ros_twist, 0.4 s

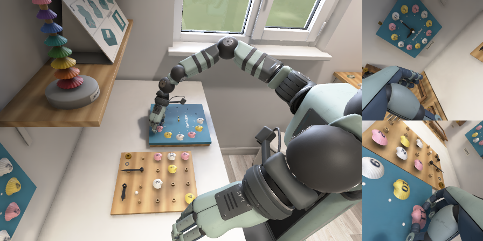R 551 -336 32, -2 1 -100, 60 80 -1, 17, tips 13 18 91, 14 59 92, 5 37 56, -8 35 50. L 527 194 334, 0 0 -100, -100 0 0, 81, tips 13 10 103, 18 -89 104, 3 -89 105, -11 -90 102. Base. Camera 615 303 672, -19 -72 -67, -98 19 7

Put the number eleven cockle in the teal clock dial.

right_twist: {linear: {x: 0.000, y: 0.000, z: 0.000}, angular: {x: 0.00, y: 0.00, z: 0.00}}
right_gripper: {position: 0.026}
right_thumb: {thumb_x: -0.002, thumb_y: -0.025, thumb_z: 0.004}
right_index: {index_x: -0.005, index_y: 0.028, index_z: 0.002}
right_middle: {middle_x: 0.000, middle_y: 0.000, middle_z: 0.003}
right_ring: {ring_x: 0.000, ring_y: 0.000, ring_z: 0.003}
left_twist: {linear: {x: 0.000, y: 0.000, z: 0.000}, angular: {x: 0.00, y: 0.00, z: 0.00}}
left_gripper: {position: 0.081}
left_thumb: {thumb_x: 0.000, thumb_y: 0.000, thumb_z: 0.000}
left_index: {index_x: 0.000, index_y: 0.000, index_z: 0.000}
left_middle: {middle_x: 0.000, middle_y: 0.000, middle_z: 0.000}
left_ring: {ring_x: 0.000, ring_y: 0.000, ring_z: 0.000}
cmd_vel: {linear: {x: 0.000, y: 0.000}, angular: {z: 0.000}}
